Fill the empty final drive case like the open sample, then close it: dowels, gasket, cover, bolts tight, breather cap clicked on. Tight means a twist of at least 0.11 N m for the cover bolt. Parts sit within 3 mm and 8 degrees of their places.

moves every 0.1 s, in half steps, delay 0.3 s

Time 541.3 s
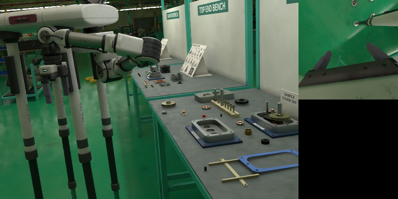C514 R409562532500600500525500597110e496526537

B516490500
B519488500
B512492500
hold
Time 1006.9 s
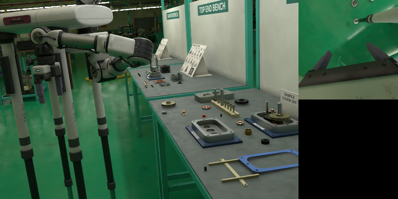C514 R401562535500600500525500597110e488526541

hold
hold
B501500500
B507504500
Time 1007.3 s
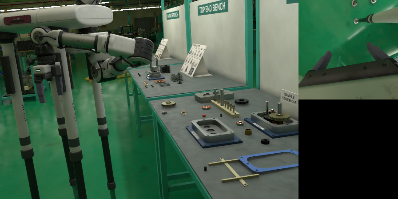C514 R401562536500600500525500597110e488526541

B517510500
B523514500
B521512500
hold
hold
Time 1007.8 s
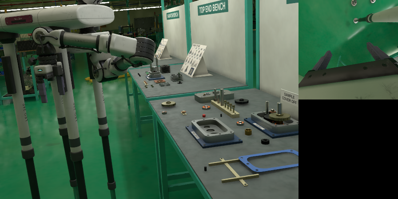C514 R406562537501600500525500597110e495526543

hold
hold
hold
hold
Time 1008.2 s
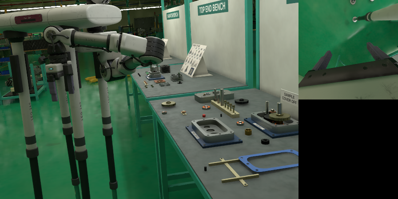C514 R411562538500600500525500597110e498526544

hold
hold
hold
B496501500
